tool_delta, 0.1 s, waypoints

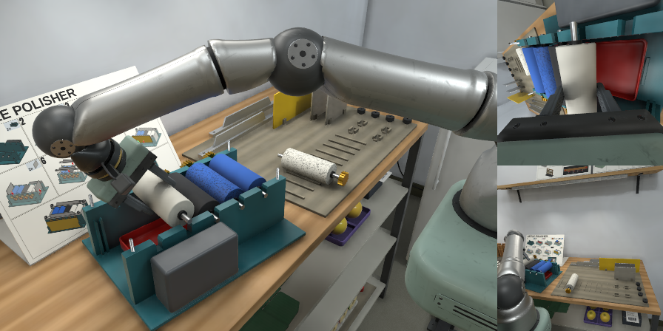R -170 449 637, 46 79 40, -60 61 -52, 55. Base. Camera 1408, 0 52 86, 100 0 0

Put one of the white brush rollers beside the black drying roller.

R500511513500500500490 B500500500
